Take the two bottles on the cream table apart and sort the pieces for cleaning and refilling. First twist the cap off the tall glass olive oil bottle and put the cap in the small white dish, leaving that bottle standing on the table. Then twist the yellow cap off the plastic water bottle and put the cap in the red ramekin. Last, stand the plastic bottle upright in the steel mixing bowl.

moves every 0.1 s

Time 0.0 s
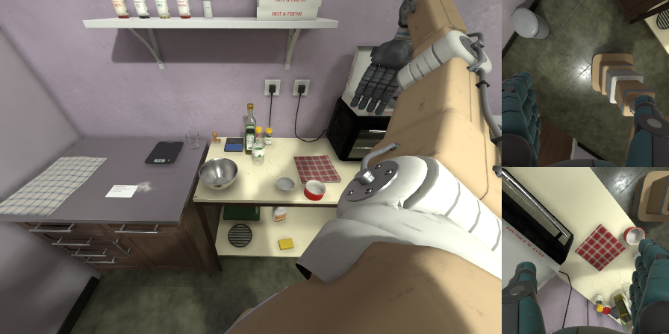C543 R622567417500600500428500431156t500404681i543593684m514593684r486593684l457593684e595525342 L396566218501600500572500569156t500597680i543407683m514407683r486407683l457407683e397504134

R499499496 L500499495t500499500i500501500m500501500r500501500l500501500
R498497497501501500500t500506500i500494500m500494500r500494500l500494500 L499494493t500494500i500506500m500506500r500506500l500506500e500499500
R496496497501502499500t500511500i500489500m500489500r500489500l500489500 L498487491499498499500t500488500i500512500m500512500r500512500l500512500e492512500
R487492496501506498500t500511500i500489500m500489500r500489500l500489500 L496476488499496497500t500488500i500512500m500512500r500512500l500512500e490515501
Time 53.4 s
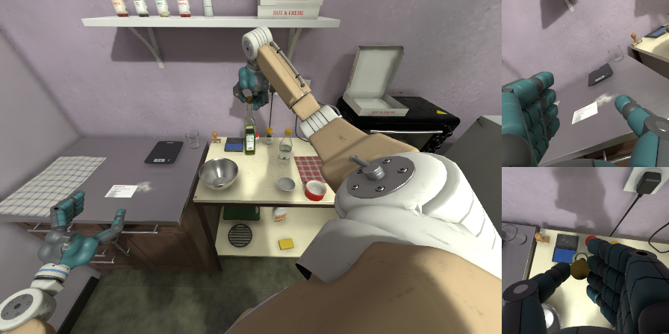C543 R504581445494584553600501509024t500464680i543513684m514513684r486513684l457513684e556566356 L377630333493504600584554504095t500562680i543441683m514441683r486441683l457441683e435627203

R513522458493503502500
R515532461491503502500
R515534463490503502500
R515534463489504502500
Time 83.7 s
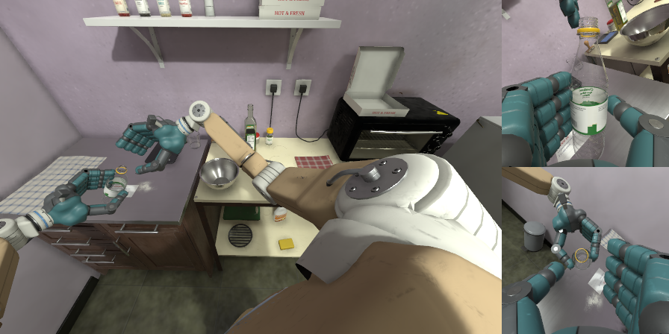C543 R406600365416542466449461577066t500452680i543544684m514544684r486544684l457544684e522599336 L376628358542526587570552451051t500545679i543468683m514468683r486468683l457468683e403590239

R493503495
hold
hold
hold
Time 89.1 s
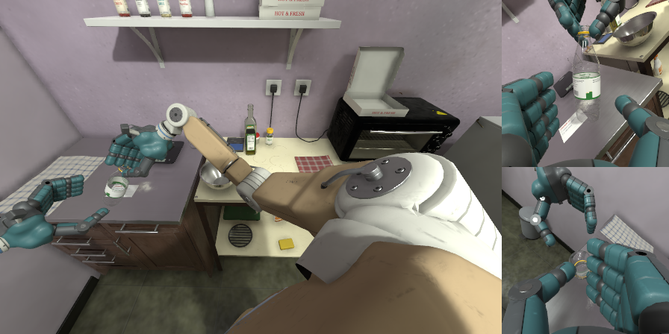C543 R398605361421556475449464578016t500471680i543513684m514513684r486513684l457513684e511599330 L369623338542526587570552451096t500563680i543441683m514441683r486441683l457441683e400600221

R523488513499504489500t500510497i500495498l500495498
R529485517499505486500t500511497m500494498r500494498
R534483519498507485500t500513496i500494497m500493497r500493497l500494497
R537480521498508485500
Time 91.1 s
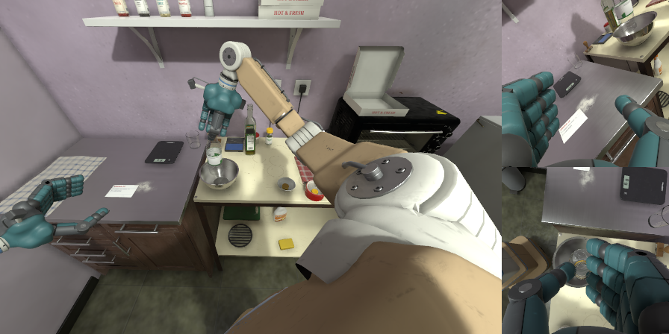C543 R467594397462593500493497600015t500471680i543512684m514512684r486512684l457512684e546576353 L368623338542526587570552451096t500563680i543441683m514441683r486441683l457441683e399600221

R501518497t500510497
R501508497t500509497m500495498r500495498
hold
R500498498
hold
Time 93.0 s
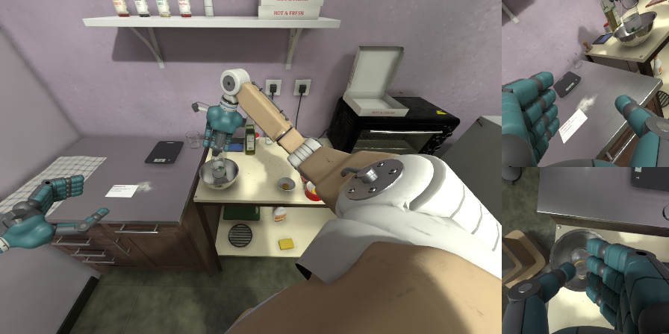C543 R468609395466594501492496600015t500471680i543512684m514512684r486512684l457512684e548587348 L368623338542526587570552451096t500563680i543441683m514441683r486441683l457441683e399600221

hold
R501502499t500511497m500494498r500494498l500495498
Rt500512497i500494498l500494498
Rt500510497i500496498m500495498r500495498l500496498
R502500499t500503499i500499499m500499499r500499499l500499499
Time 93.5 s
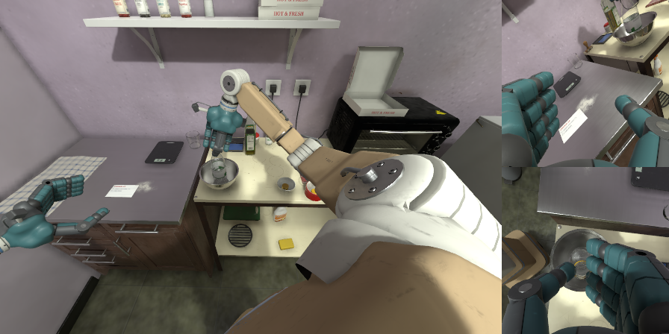C543 R469609395466594501492496600016t500471680i543512683m514512683r486512683l457512683e548587348 L368623339542526587570552451096t500563680i543441683m514441683r486441683l457441683e399600222

Rt500499500i500501500m500501500r500501500l500501500
R502499498t500499500i500502500m500502500r500502500l500502500
R502499496t500498500i500502500m500502500r500502500l500502500
R501499495t500498500i500503500m500503500r500503500l500503500
R501498495t500494500i500507500m500508500r500508500l500507500
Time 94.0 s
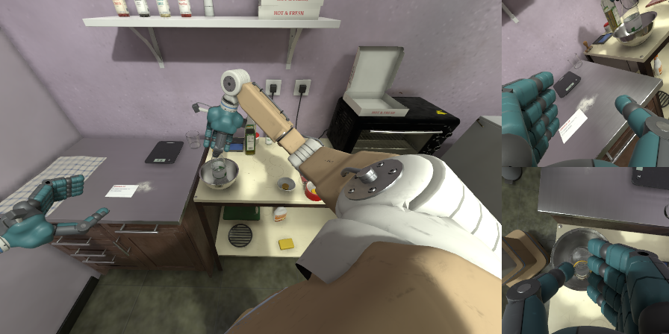C543 R469610394466594501493496600020t500469680i543514684m514514684r486514684l457514684e549587348 L368623338542526587570552451096t500563680i543441683m514441683r486441683l457441683e399600221

R501497495t500487500i500516500m500520500r500520500l500516500
R501495496t500484500i500520500m500521500r500521500l500520500
R500490497t500481500i500522500m500522500r500522500l500522500
R500484498t500480500i500520500m500520500r500520500l500520500
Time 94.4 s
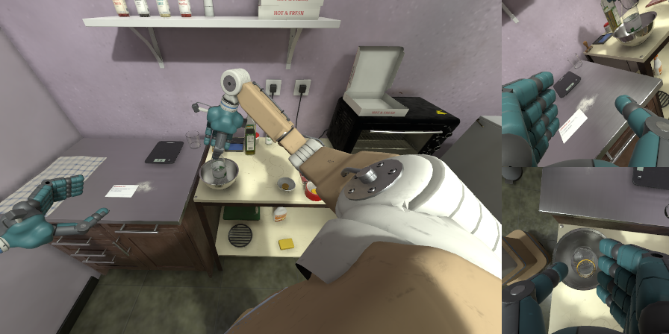C543 R469609393466594501493496600047t500458680i543532684m514532684r486532684l457532684e549587348 L368623338542526587570552451096t500563680i543441683m514441683r486441683l457441683e399600221

R502475499t500479500i500520500m500520500r500520500l500520500
R506468502t500483500i500516500m500516500r500516500l500516500
R515468512t500490500
R524474521t500497500
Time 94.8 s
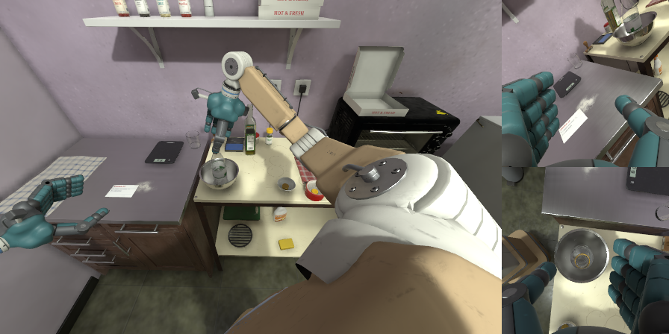C543 R472597396467594501493496600091t500437681i543554684m514554684r486554684l457554684e551579352 L368623338542526587570552451096t500563680i543441683m514441683r486441683l457441683e400600221

R527480523t500501500
R525483521t500503500
R518487515t500504500
R511490509
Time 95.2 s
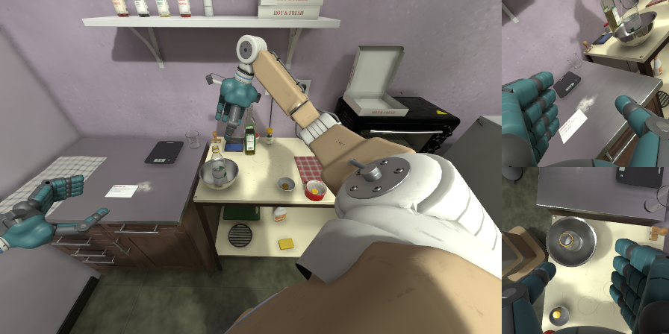C543 R482590405466594500492497600092t500438681i543556684m514556684r486556684l457556684e556570355 L368623338542526587570552451096t500563680i543441683m514441683r486441683l457441683e399600221

R505495503
R502497499
hold
hold
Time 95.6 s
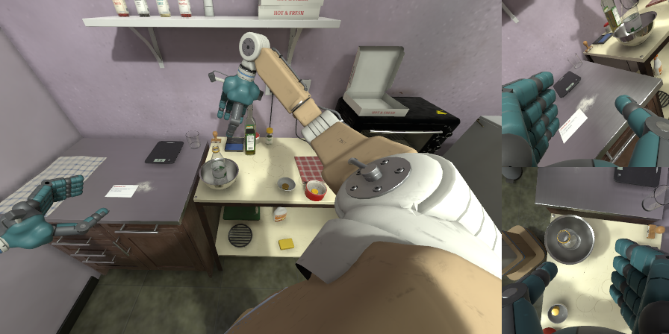C543 R483589406466594501492497600090t500440681i543556684m514556684r486556684l457556684e557569355 L368623338542526587570552451096t500563680i543441683m514441683r486441683l457441683e399600221

hold
hold
hold
hold
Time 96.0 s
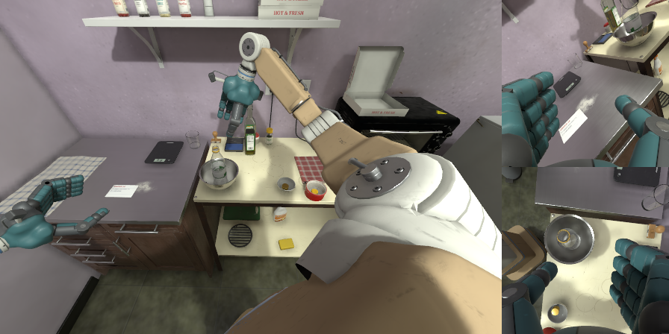C543 R483589407466594501493496600090t500440681i543556684m514556684r486556684l457556684e557569355 L368623338542526587570552451096t500563680i543441683m514441683r486441683l457441683e399600221

hold
hold
hold
hold
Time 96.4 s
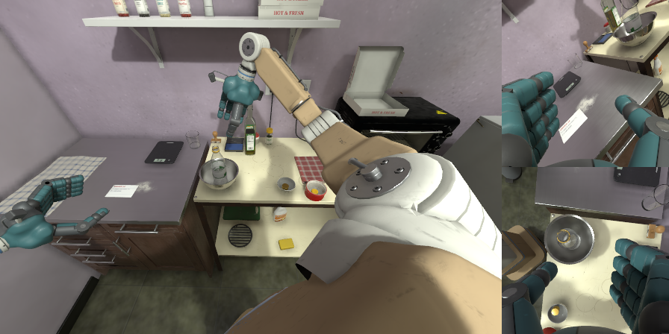C543 R483589407466594501493496600090t500440681i543556684m514556684r486556684l457556684e557569355 L368623338542526587570552451096t500563680i543441683m514441683r486441683l457441683e399600221

done
